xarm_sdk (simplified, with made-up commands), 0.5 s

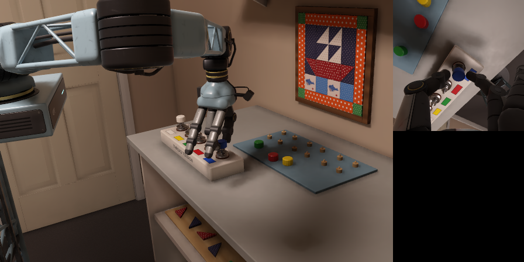R 600 17 98, 0 0 -100, -68 -74 0, 35, tips 0 -31 176, 30 124 157, 0 28 178, -30 124 157. Base. Camera 351 -1066 541, 15 93 -35, 98 -19 -8
arm.set_servo_cartesian([600.3, 17.5, 98.4, -179.9, 0.1, -42.7])
arm.set_gripper_position(197)
arm.move_thumb(0.0, -30.8, 176.4)
arm.move_index(30.3, 124.4, 157.1)
arm.move_middle(0.0, 27.8, 178.1)
arm.move_ring(-30.3, 124.3, 157.0)
base.move(0.0, 0.0, 0.0)

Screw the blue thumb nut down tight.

arm.set_servo_cartesian([599.9, 16.5, 98.3, -179.9, 0.1, -51.9])
arm.set_gripper_position(67)
arm.move_thumb(0.0, -23.8, 176.3)
arm.move_index(30.3, 123.8, 157.8)
arm.move_middle(0.0, 20.3, 178.1)
arm.move_ring(-30.3, 123.9, 157.6)
base.move(-0.1, 0.0, 0.0)
